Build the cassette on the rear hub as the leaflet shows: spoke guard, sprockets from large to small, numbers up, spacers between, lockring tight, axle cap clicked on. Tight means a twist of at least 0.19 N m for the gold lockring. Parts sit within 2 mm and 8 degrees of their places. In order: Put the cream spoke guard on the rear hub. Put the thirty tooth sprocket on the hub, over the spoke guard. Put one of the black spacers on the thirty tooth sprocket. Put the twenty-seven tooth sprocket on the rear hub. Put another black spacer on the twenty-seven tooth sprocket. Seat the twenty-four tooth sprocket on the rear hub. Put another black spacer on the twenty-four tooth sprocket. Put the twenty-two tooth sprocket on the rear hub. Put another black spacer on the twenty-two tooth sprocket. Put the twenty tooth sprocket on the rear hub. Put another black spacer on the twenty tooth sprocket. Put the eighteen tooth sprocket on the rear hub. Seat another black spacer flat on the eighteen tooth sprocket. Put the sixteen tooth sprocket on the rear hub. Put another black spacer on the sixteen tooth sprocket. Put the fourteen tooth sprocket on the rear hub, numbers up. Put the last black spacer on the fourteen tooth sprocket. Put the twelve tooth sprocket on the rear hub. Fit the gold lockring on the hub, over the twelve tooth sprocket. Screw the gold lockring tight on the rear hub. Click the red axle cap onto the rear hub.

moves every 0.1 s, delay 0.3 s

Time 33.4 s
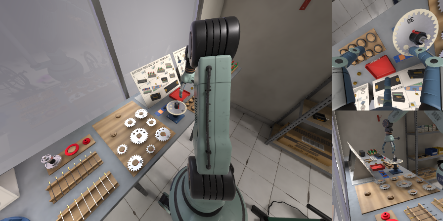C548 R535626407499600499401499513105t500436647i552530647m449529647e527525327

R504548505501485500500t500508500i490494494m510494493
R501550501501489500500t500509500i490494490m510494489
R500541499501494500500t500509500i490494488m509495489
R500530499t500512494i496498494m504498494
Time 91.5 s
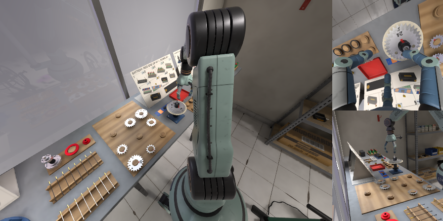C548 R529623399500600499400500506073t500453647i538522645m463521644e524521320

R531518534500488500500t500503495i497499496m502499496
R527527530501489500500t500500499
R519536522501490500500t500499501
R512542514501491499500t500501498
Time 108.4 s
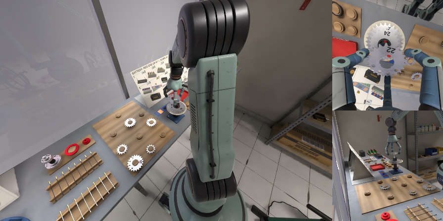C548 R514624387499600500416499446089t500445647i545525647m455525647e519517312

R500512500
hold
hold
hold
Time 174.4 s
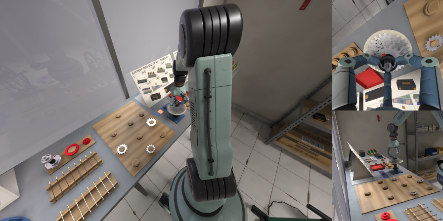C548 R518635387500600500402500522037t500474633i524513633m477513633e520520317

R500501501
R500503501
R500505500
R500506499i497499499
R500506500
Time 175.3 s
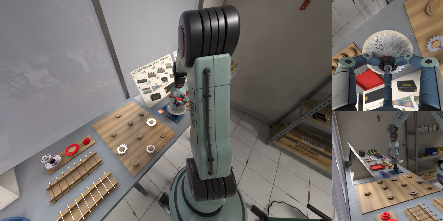C548 R518637387500600500402500522037t500474632i523514633m478514633e520520319

hold
Rt500501500i498499499m501499499
Rt500499500i500499500m500500499
Rt500498500i502501500m498501500
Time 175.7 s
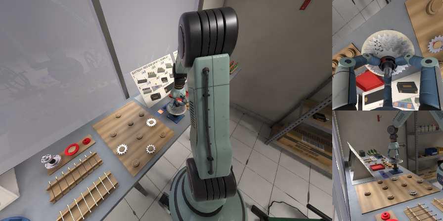C548 R518639387500600500402500522037t500474632i523514633m478514633e520521319

Rt500495500i504502500m496502500
Ri504503500m495503500
Ri503502500m496502500
hold
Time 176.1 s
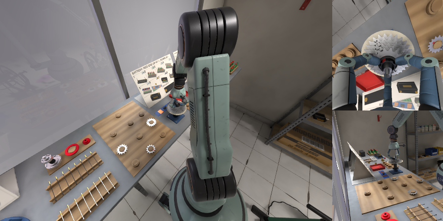C548 R518639387500600500402500522037t500473632i523513633m478514632e520521319

Rt500499500
hold
hold
R500497500
R500492500
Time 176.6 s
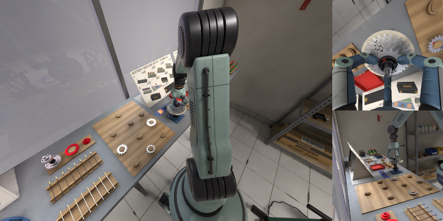C548 R518639387500600500402500522047t500469632i527516633m473516632e520521319

R500483500
R500472500
R500468500
R500473500
R500483500
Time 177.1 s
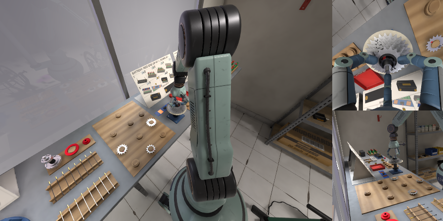C548 R518635387500600500402500522047t500468632i527516633m473516632e520520317

hold
R500499501
hold
hold
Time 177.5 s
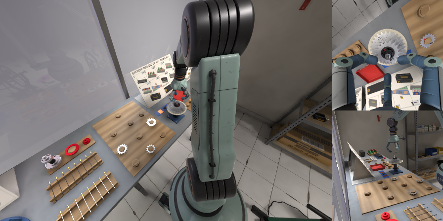C548 R518623387500600500402500522047t500468632i527516633m473516632e521517311

Rt500498502i502501502m498501502
Rt500489509i511506509m489506510
Rt500471515i527515515m473515515
Rt500459512i536520512m465520512
Rt500461505i532518505m468518505
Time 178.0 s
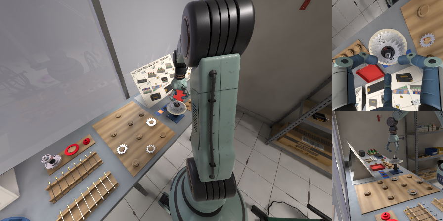C548 R518623387500600500402500522048t500468633i527516633m472516633e521517312

Ri520512499
Rm491505498
Rm497502499
hold
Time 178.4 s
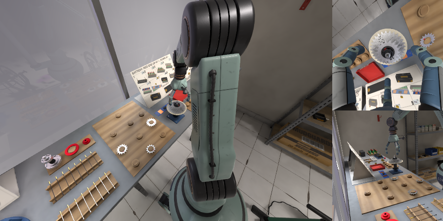C548 R518623387500600500402500522127t500428648i562536648m438536648e521517312

R495500498t500513500i490494500m510494500
R487500494500499500500t500513500
R475500490500497500500i491494500m510494500
R464500486500495500500t500506499i492495499m509495499
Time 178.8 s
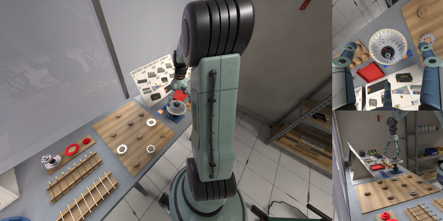C548 R518623387500600500402500522142t500418647i571541647m429541646e521517312

R456500483500493500500t500506500i491495500m510495500
R454501481500491500500i491495500m510494500
R454504481499491501500t500506500i490494500m511494500
R455508482499490501500t500507500i490494500m510494500
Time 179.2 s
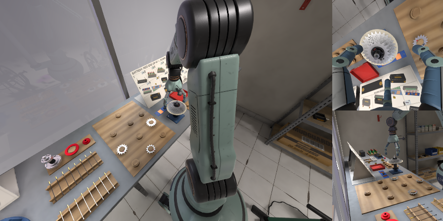C548 R508623383501600500402500518120t500432647i559534647m442534647e518516309

R458515483500490501500t500508500i490494500m504498500
R463522485500491501500t500508500i496498500m504497500
R472531489499492501500t500508500i496498500m503498500
R483539494499492501500t500508500
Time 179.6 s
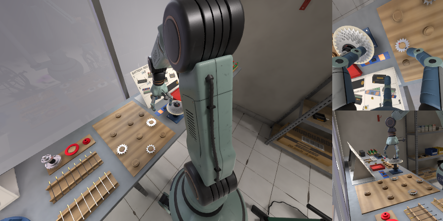C548 R488625375501600500400501504096t500439647i547527647m454526647e513516306

R491544497500494501500t500499500i495497500m504498500
R494546498501496501500t500503500i499499500m501500500
R497541498500497500500i496498499m504498499
R499529499t500506499i496498499m505497499
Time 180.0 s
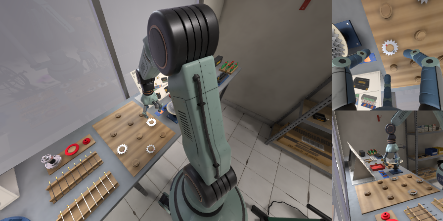C548 R475638370501600499400501491082t500449647i542524647m458524647e506520311

R500517500t500502500i502501500m499500500
hold
R500501500501500501500
hold
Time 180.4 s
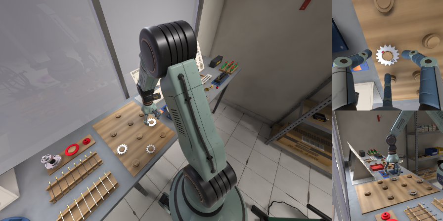C548 R474655369501600499401501486074t500452647i538522646m462522646e500527319

hold
R500507500
R500514500
R500516500
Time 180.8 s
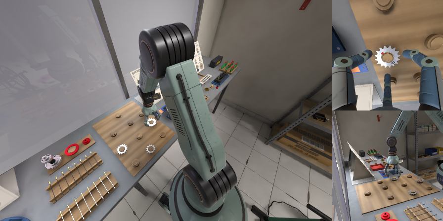C548 R473657369500600500401500486078t500453647i541523647m460523647e500527320

R500513500
R500508500
hold
hold
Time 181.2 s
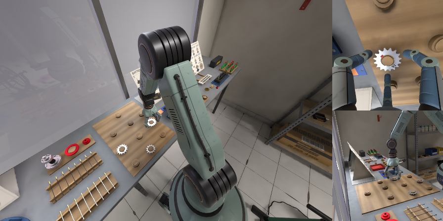C548 R474662369500600500401500486078t500453647i541523647m459523647e498530322

R500500500
Rt500505500i496498500m504498500
hold
Rt500505500i496498500m504498500
Rt500505500i496497500m504498500
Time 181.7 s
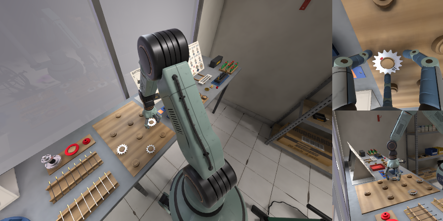C548 R474664369500600500401500486078t500453647i541523647m460523647e498531324

Rt500505500i495497500m504498500
Rt500506500m504498500
Rt500502499i498499499m502499499
Rt500503499i496498499m504498499
Rm504497499
hold
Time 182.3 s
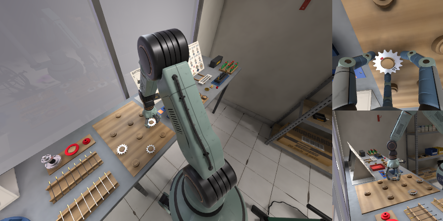C548 R474664369500600500401500486066t500460647i536521647m464521647e498531324

hold
R500499500
R500498500
R500498500
R500498500
R500497500
R500497500
